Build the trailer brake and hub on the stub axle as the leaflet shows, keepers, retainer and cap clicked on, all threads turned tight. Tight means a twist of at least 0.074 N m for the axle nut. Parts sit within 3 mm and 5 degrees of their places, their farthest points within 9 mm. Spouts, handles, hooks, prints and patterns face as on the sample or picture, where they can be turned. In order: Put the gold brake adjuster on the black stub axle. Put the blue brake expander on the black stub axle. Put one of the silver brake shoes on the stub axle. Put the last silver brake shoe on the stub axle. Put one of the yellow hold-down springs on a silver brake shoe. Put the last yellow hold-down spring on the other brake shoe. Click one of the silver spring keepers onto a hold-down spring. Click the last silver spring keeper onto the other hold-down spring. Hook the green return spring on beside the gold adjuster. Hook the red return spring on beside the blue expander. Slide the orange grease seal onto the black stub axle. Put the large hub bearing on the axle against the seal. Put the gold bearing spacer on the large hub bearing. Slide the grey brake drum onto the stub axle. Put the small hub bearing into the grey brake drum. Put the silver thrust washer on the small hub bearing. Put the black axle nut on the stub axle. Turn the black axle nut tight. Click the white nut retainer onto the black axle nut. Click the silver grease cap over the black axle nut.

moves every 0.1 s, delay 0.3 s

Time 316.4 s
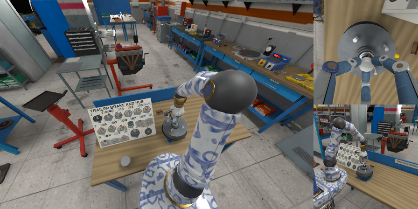C546 R536648358499600500501500600024t500482646i518511646m483510646e541534295 E485546

hold
hold
hold
R499501500
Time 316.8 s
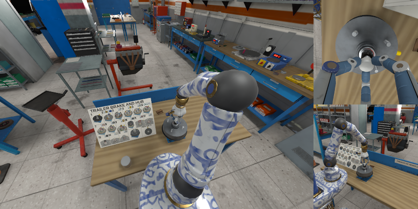C546 R539649359500600500501500600024t500482646i518511646m483510646e544535297 E485546

R499503501501500500500t500512495i483491492m516491491
R500504501
R500505500
R500505500
R500505500
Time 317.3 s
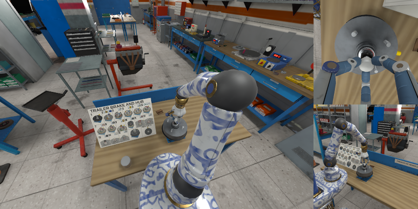C546 R538650360501600501501499600024t500482646i518511646m483510646e543535297 E485546

R500505500
R500505500
hold
hold
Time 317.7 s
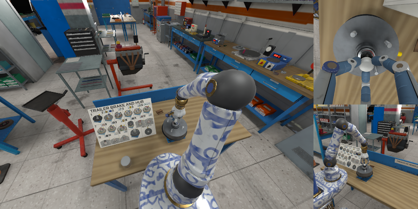C546 R538652360501600501501499600024t500482646i518511646m483510646e544536299 E485546

R500500500
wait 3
R500500500
hold
hold
Rm516493491
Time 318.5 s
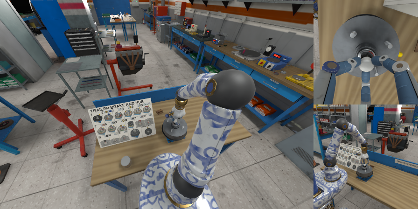C546 R538653360501600501501499600024t500482646i518511646m483510646e544536299 E485546

Rt500511495i484492492m515493492
Rt500505498i492496497m508496497
Rt500499500i500500501m500499500
Ri501500500m499500500
Rt500498500i501501500m499501500
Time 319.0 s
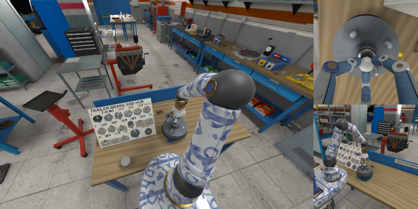C546 R538653360501600501501499600024t500482646i518511646m483510646e544536299 E485546

Rt500498500i502501500m499501500
Rt500497500i503502500m497502500
Rt500494500i505503500m495503500
Rt500495500i503502499m496502500
Ri501500500m498501500
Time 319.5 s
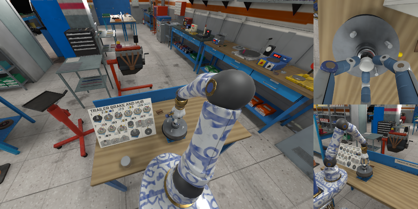C546 R538653360501600501501499600029t500479647i521512647m481511646e544536299 E485546

R500500500
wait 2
R500496500
R500490500
R500488501499500500500
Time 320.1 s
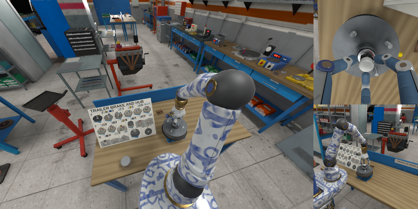C546 R538653360501600501501499600038t500473647i524513647m477513646e544536299 E485546

R500490501
R500494502
hold
hold
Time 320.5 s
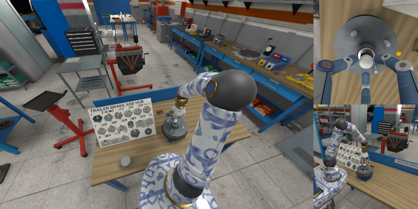C546 R538650360501600501501499600038t500473647i523513647m477513646e543535298 E485546

Rt500501500i499499500
Rt500506500i494497500m505497500
Rt500512500i489494500m510494500
Rt500512500i489494500m510494500
Rt500511500i490494499m510494500
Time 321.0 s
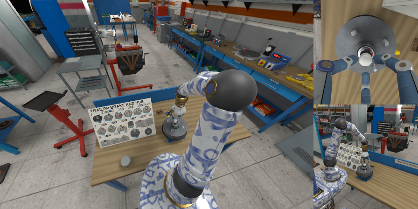C546 R538648360501600500501500600037t500474647i523513647m477513646e543535297 E485546

Rt500505500i494497499m505497500
Rt500504500m504497500
Rt500503498i495497498m504498498
Rt500507496i491495495m509495495
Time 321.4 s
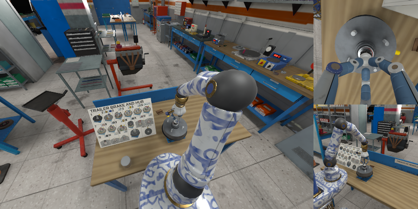C546 R538648360501600500501500600011t500487647i512507647m487507647e543535297 E485546

Rt500500501i500500501m501500500
Rt500498501i502501501
hold
Rt500499500
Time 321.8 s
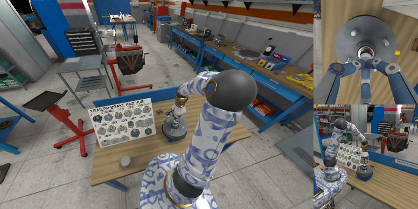C546 R538648360501600500501500600000t500492645i506504645m493504645e543535297 E485546

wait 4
R500503500
R500506500
R500507500
R500507500
R500510500i501500501
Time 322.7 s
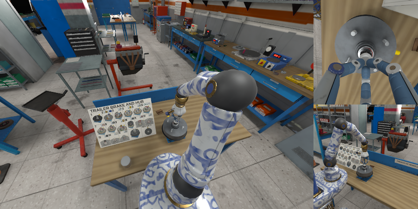C546 R538648360501600500501500600005t500489646i509505646m491505646e543535297 E485546

R500513500t500500501
R501514500t500502500i498498499m502498499
Rt500505498i493496497m507495497
Rt500508496i489493494m511493494
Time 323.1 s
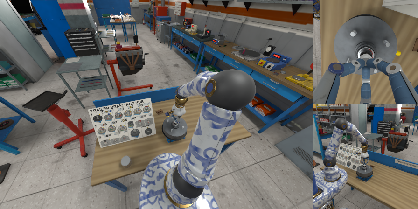C546 R538650361501600500501500600005t500489646i509505646m491506646e544536299 E485546

Rt500508496i489493493m511493493
Rt500508496i489493493m511493493
R500506502t500509496i488493493m512493493
R500497503t500511495i486492491m514492491
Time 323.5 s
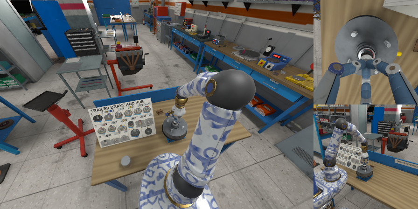C546 R538650360501600500501500600000t500492644i506504644m494504644e544536300 E485546

R498486501500499501500t500505497i491495494m509495494
R494475498500498501500t500486502i510506501m490506501
R481477491501496500500t500466503i529517503m471517503
R465489484500495500500i535521503m465520503
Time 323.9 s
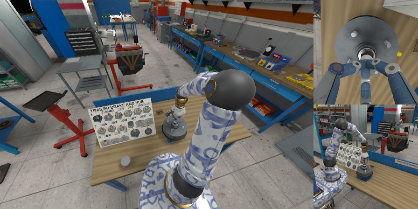C546 R538650360501600500501500600000t500493644i506503644m494503644e543536298 E485546

R454499479500493500500t500472501
R451504477500493500500
R451507476500493500500
R451509475499492501500
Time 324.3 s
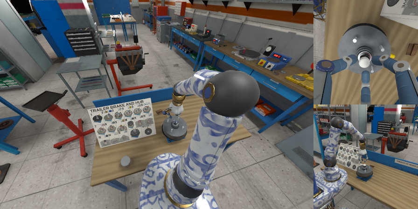C546 R530642357500600500496500600046t500466647i526515647m474515647e538533291 E485546

R452512474499492501500
R454514472500492501500
R456516470500492501500
R457517469499493501500e493504513
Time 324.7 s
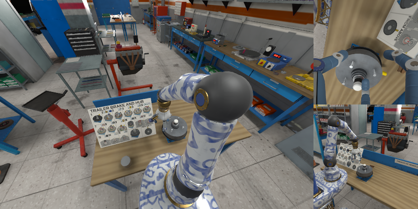C546 R510645347501600500485500599078t500453647i541524647m459523647e532531288 E485546

R458519469499493501500e492505518
R459520469500493501500e488507521
R459521468500492501500e482509521
R460522467499492501500e477511521
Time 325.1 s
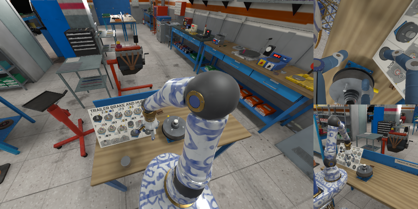C546 R491651335501600500474500597079t500453647i541524647m459523647e528532291 E485546

R461522467499492500500e472512520
R461522467500493500500e467513518
R462522468500493501500
R463521468500493501500
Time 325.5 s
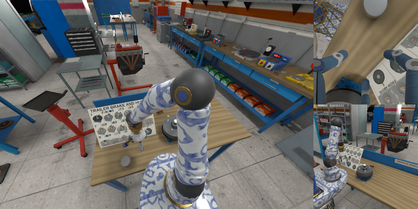C546 R474660322501600500464500593079t500453647i541524647m459523647e521536299 E485546

R470521473500494501500
R478520481500496501500
R488515490
R496506496500499500500
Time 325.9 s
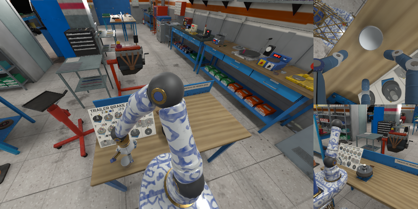C546 R458669309501600500454500589079t500453647i541524647m459523647e506542305 E485546

R500501499
hold
hold
hold
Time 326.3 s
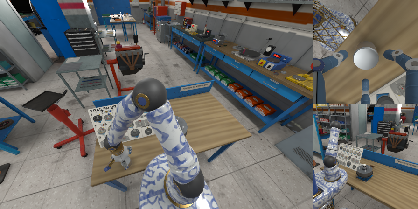C546 R452675304501600500451500587079t500453647i541524647m459523647e497546306 E485546

R500508501
R500516502
R500519501
R501517500
R501510500
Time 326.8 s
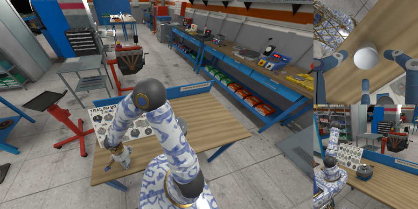C546 R452676304500600500451500587079t500453647i541524647m459523647e496547307 E485546

hold
hold
Rt500503500i498499500m503499500
Rt500505500i496497500m505498500
